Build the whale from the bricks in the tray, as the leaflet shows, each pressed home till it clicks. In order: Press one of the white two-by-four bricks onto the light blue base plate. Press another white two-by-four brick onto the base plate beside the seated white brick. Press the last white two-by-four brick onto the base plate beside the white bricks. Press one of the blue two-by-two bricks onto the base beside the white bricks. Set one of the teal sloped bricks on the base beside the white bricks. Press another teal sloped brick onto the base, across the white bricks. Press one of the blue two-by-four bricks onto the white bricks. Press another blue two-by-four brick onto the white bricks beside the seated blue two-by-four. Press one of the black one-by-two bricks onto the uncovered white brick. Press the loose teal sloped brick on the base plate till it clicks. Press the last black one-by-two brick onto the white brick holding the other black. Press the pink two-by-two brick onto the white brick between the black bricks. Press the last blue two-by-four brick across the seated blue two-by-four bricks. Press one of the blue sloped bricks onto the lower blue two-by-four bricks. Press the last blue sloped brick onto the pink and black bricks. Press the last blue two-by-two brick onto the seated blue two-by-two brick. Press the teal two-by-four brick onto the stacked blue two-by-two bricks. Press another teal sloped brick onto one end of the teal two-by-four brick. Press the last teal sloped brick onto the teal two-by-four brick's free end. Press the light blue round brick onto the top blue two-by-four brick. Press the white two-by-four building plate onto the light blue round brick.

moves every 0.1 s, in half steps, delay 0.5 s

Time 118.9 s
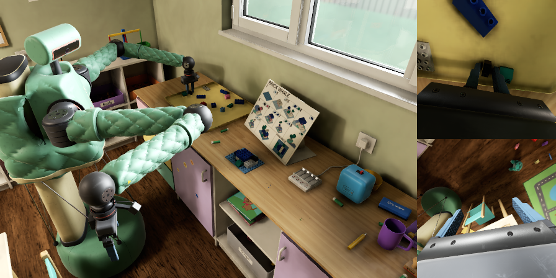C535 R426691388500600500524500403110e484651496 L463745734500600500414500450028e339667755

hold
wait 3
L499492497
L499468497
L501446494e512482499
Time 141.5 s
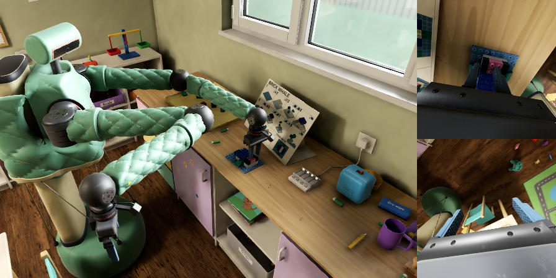C535 R426691388500600500524500403110e484650496 L550734540500600500417500444032e456669625

L497494501
hold
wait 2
L496490503500502500512
L496482504500500500500
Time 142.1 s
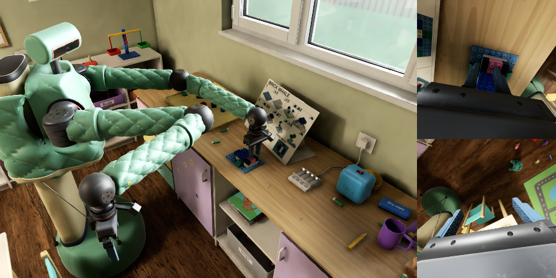C535 R426691388500600500524500403110e484650496 L550734540500600500417500444032e456668625

L486474520500496500500
L474472539500492500500
L465472567500488500500e493490572
L455476587500486500500e489492595
L453480600500486500500e483498603
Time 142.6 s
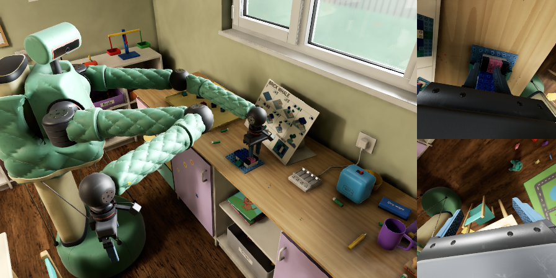C535 R426691388500600500524500403110e484650496 L550732540500600500417500444035e456668626

L457488601500484500500e481504598
L463488602499484502500e479500588
L465494603501484503500e474506585
L471488608500484500500e473502582
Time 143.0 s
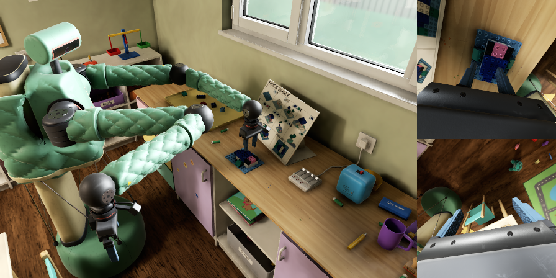C535 R426691388500600500524500403110e484650496 L543727553500600500422500438044e454664644

L472492607499484502500e467510580
L476494611499484502500e468510573
L481494611500484500500e465506572
L485500611502484501500e466506564
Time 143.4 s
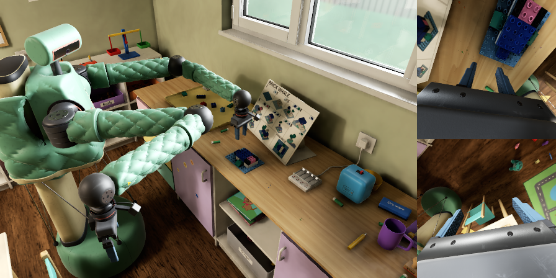C535 R426691388500600500524500403110e484651496 L535725575501600500430500429044e448662668

L489496608502484501500e464504560
L492496607500484500500e466506555
L496496612500484500500e465504552
L499500611499486502500
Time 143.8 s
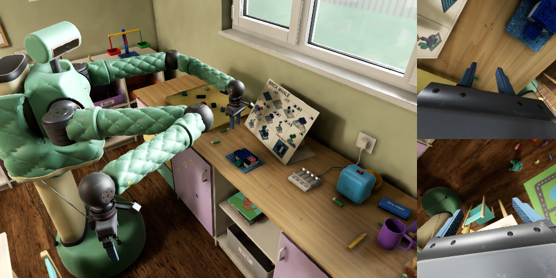C535 R426691388500600500524500403110e484650496 L529725598501600500439500421044e439662687

L503498611500484500500
L507502608500484500500
L512502606500486500500e479508525
L517502606500484500500e484504519
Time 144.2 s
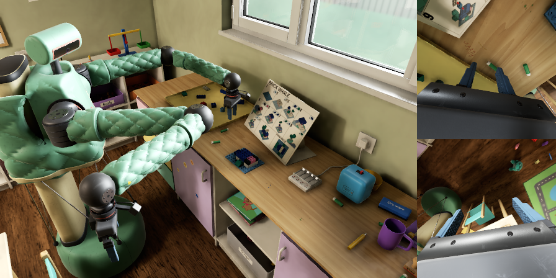C535 R426691388500600500524500403110e484651496 L528725622500600500449500414044e429662702

L519502610500484500500e486508515
L521510606500484500500e494514508
L526504605501484498500
L530508602501484498500
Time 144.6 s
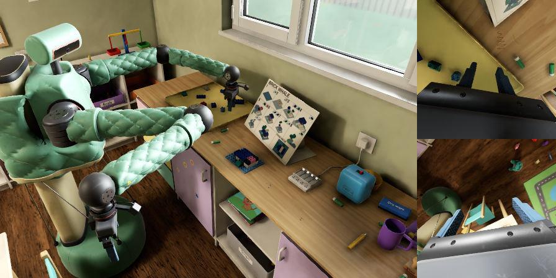C535 R426691388500600500524500403110e484650496 L530725649500600500460500408044e421663712

L535508600501486498500
L539514597500484500500e524516474
L537518587500486500500e528514469
L529522563503490499500
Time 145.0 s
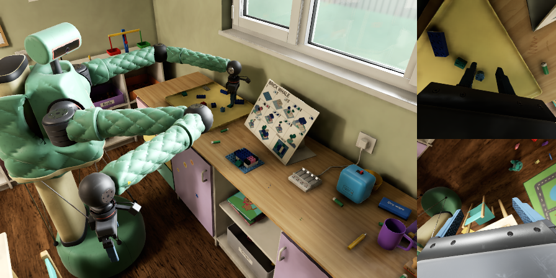C535 R426691388500600500524500403110e484651496 L535728669500600500471500404044e417663717

L518524540503492499500
L508508515
L499502506
hold
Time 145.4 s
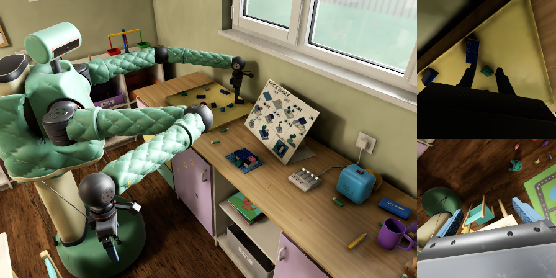C535 R426691388500600500524500403110e484650496 L543730690500600499481499402044e418665715

hold
hold
hold
L498498499
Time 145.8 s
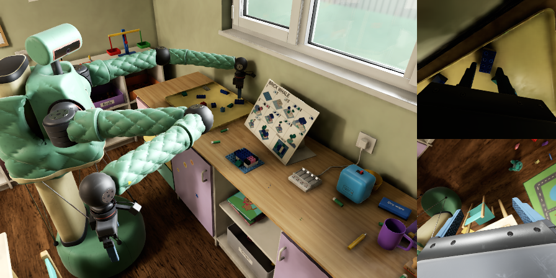C535 R426691388500600500524500403110e484651495 L546734695500600500485500401044e420667713

L498498499
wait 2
L497504501
L498512499
L498518499
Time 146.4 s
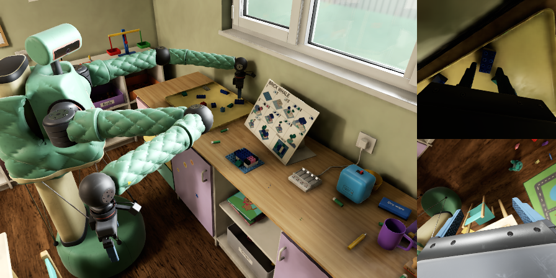C535 R426691388500600500524500403110e484651495 L546734695500600500485500401044e420667713

L500522500
L497526501
L497526501
L497522501
L497518501
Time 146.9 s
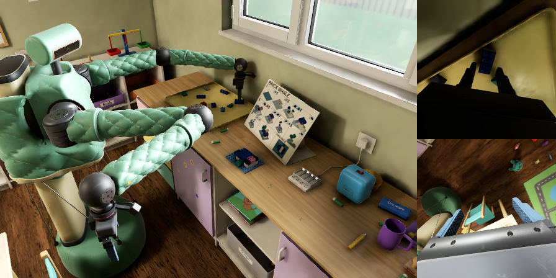C535 R426691388500600500524500403110e484651495 L546736695500600500485500401044e420668713

L497510501
hold
hold
hold
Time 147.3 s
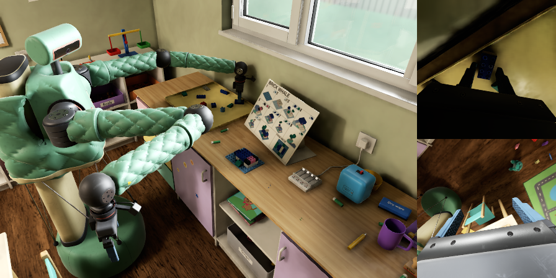C535 R426691388500600500524500403110e484651495 L546742695500600500485500401044e420672712

hold
hold
L497496501
hold
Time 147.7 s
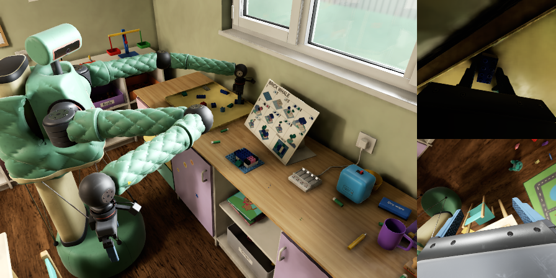C535 R426691388500600500524500403110e484651495 L546744695500600500485500401044e420672712

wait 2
L497496501500500500460
L497496501500500500460
L497498501500500500465
L497498501
L497482501
L497458501e513486487
L494440490498506499500e509476491
L486438471500520500500
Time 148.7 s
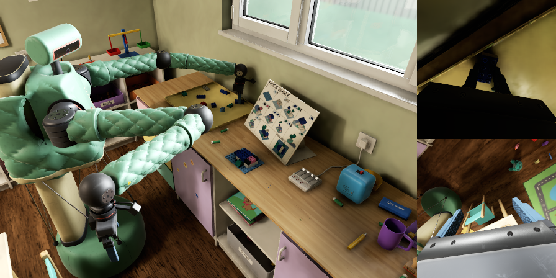C535 R426691388500600500524500403110e484651495 L546744695500600500485500401031e420672712

L476452450500532500500
L473460433500536500500
L471468423499538502500
Re502510514 L474476418499538502500e514496485
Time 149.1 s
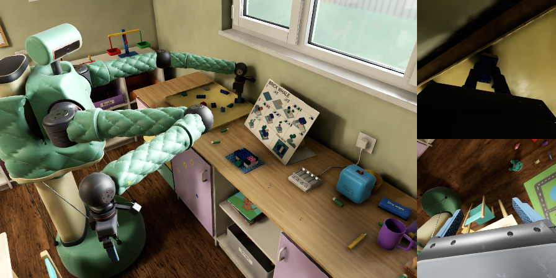C535 R426691388500600500524500403110e484651495 L546739695500600500484500401031e420668713

L475480416498540499500e514494485
L475480414498540499500
L477482415499538502500
L480484414499538502500
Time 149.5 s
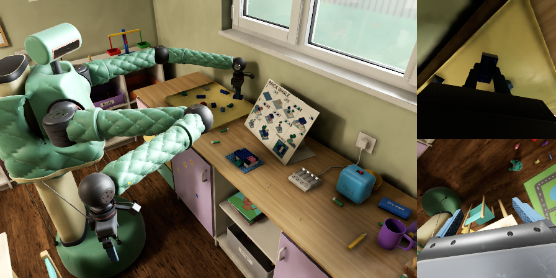C535 R426691388500600500524500403110e484651495 L541729683500600500462501408031e418665715

L481488417500536500500e526500470
L484488416500536500500
L486488415500538500500
L485490412500540500500
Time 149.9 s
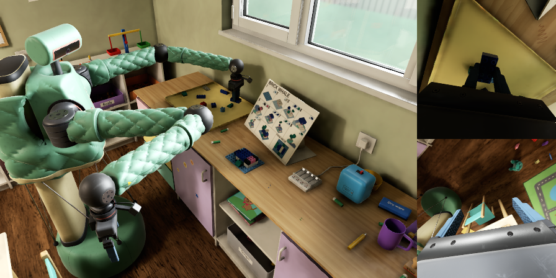C535 R426691388500600500524500403110e484651495 L536725664500600500436500423031e420662713

L487492413500538500500e536506455
L490492412497538501500e537502452
L492490411497538501500e537502447
L494492412500538500500e536506446
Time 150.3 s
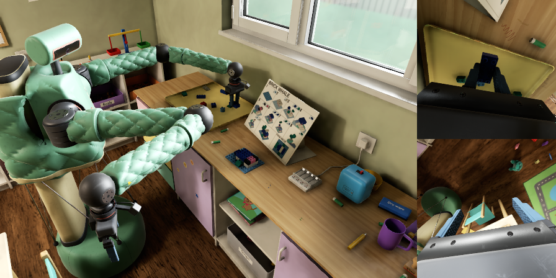C535 R426691388500600500524500403110e484651496 L533723645500600500417500444031e424661708

L494494412501538498500e537506443
L496492413500538500500
L498492414500538500500
L500496413498538499500
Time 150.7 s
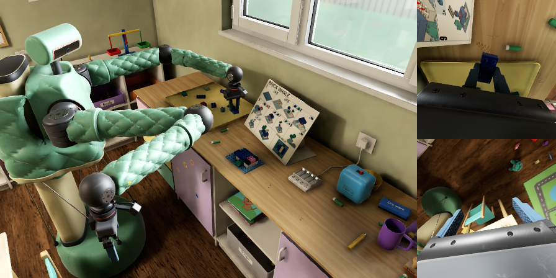C535 R426691388500600500524500403110e484651496 L532722626500600500404500471031e430660700

L501496411498538499500e538506427
L502496414500538500500
L506496411501540498500
L508500412498538499500
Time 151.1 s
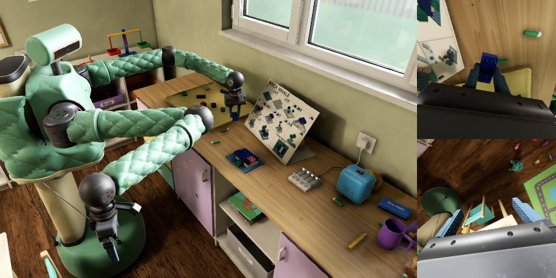C535 R426691388500600500524500403110e484651496 L531721606499600500400499499031e438660689

L509500415498538499500e533512416
L509500415500538500500e530508412
L512500412501538498500e529508405
L514504413501538498500e525512405
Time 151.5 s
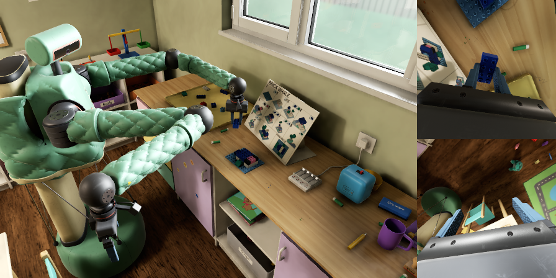C535 R426691388500600500524500403110e484651496 L533721587499600500404499528031e445661676

L517506417498538499500e524514402
L519510416498538499500
L518512431499534497500
L512516448501528498500
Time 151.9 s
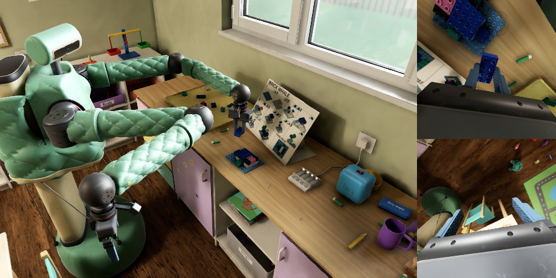C535 R426691388500600500524500403110e484651496 L535721568499600500416499555031e450661659

L507514472500516500500
L501506489498506499500
hold
hold
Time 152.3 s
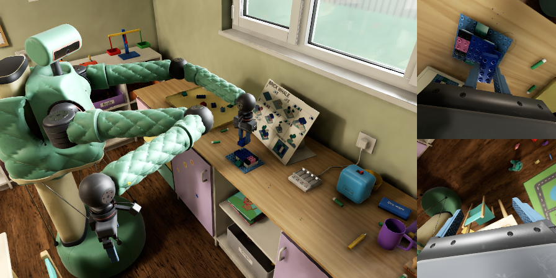C535 R426691388500600500524500403110e484651496 L540724549499600500435500576031e454663641

hold
L497502501
L497508501
L497514501
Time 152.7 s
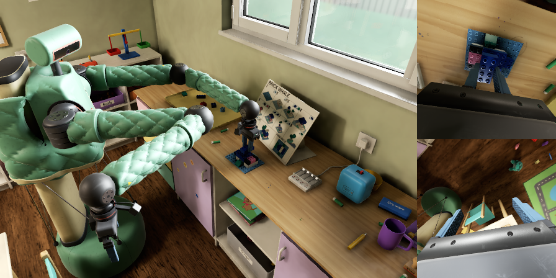C535 R426691388500600500524500403110e484651496 L542727544500600500444500583031e455665637

L497516501
L497514501
L497512501
L497508501
